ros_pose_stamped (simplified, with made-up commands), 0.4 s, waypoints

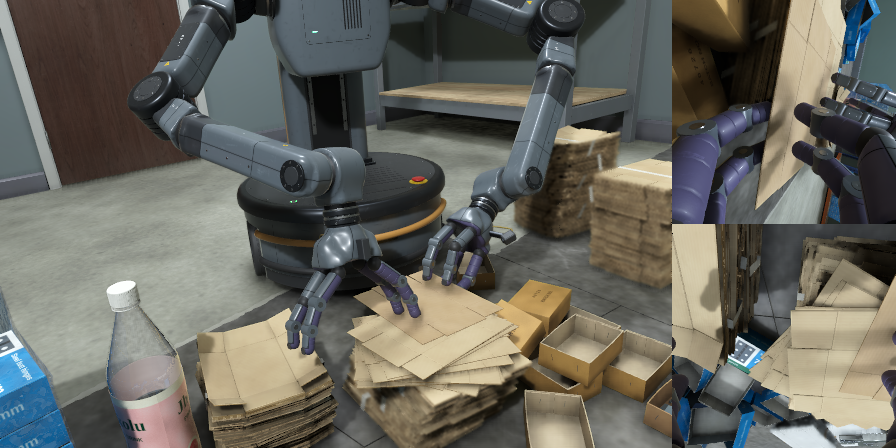R 673 -151 178, 30 -2 -95, -35 93 -13, 151, tips 22 -108 162, 22 108 162, -22 108 162, -22 -108 162. L 539 61 160, 46 -73 -50, 26 -42 87, 18, tips 22 19 176, 22 -18 176, -22 -19 176, -22 18 176. Camera 1359 -318 636, -91 20 -35, 24 97 -9
right_pose: {position: {x: 0.6731, y: -0.1508, z: 0.1776}, orientation: {x: -0.184, y: 0.971, z: -0.038, w: 0.148}}
right_gripper: {position: 0.1513}
right_thumb: {thumb_x: 0.0221, thumb_y: -0.1083, thumb_z: 0.1618}
right_index: {index_x: 0.0221, index_y: 0.1083, index_z: 0.1622}
right_middle: {middle_x: -0.0221, middle_y: 0.1078, middle_z: 0.1624}
right_ring: {ring_x: -0.0221, ring_y: -0.1078, ring_z: 0.1624}
left_pose: {position: {x: 0.5394, y: 0.0610, z: 0.1601}, orientation: {x: 0.832, y: 0.240, z: 0.141, w: 0.480}}
left_gripper: {position: 0.0175}
left_thumb: {thumb_x: 0.0221, thumb_y: 0.0186, thumb_z: 0.1757}
left_index: {index_x: 0.0221, index_y: -0.0182, index_z: 0.1763}
left_middle: {middle_x: -0.0221, middle_y: -0.0189, middle_z: 0.1757}
left_ring: {ring_x: -0.0221, ring_y: 0.0184, ring_z: 0.1760}

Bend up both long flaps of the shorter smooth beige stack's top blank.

right_pose: {position: {x: 0.6731, y: -0.1513, z: 0.1759}, orientation: {x: -0.184, y: 0.971, z: -0.044, w: 0.149}}
right_index: {index_x: 0.0221, index_y: 0.1083, index_z: 0.1620}
right_middle: {middle_x: -0.0221, middle_y: 0.1084, middle_z: 0.1620}
right_ring: {ring_x: -0.0221, ring_y: -0.1085, ring_z: 0.1620}
left_pose: {position: {x: 0.5362, y: 0.0638, z: 0.1598}, orientation: {x: 0.832, y: 0.240, z: 0.141, w: 0.480}}
left_gripper: {position: 0.0014}
left_thumb: {thumb_x: 0.0221, thumb_y: 0.0113, thumb_z: 0.1757}
left_index: {index_x: 0.0221, index_y: -0.0083, index_z: 0.1759}
left_middle: {middle_x: -0.0221, middle_y: -0.0115, middle_z: 0.1758}
left_ring: {ring_x: -0.0221, ring_y: 0.0099, ring_z: 0.1761}
